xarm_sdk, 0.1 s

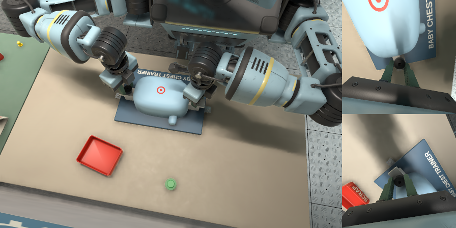R 352 -248 74, 1 0 -100, -88 47 -1, 28. L 359 -5 74, 0 1 -100, -88 47 0, 28. Base. Camera 692 -25 741, -37 -8 -92, -17 99 -2
right.set_servo_cartesian([351.6, -247.7, 74.1, -179.5, 0.2, -118.0])
right.set_gripper_position(217)
left.set_servo_cartesian([359.4, -4.7, 73.6, 179.9, 0.3, -118.0])
left.set_gripper_position(216)
base.move(0.0, 0.0, 0.0)

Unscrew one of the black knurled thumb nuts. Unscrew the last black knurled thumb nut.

right.set_servo_cartesian([353.7, -248.5, 74.1, -179.3, -0.3, -91.5])
right.set_gripper_position(148)
left.set_servo_cartesian([356.4, -4.9, 73.6, 179.9, 0.3, -91.5])
left.set_gripper_position(148)
base.move(-0.3, 0.0, 0.0)
